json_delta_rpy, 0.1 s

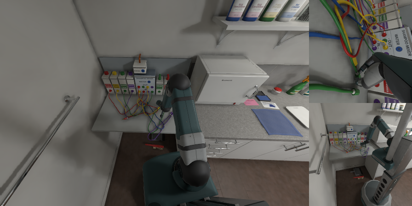R 648 -28 863, 37 -46 -81, 81 58 4, 5, tips 13 33 124, 15 63 126, 7 44 74. Base. Head -10 49. Camera 16 160 1661, 64 -11 -76, -17 -99 0

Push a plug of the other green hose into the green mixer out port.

{"arm": {"position": {"x": 0.4, "y": 0.3, "z": 0.0}, "grip": 0.00}}
